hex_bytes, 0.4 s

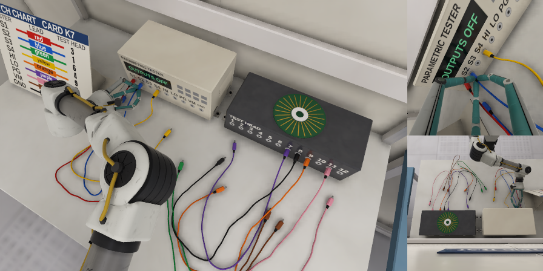R -251 666 528, 41 51 76, -24 86 -45, 6, tips 0 -6 198, 9 7 199, -7 7 200. Base. Camera 724, 0 89 45, 100 0 0

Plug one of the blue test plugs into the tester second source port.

7FB7DA818800800800FFF800800800800800800800800800800800800
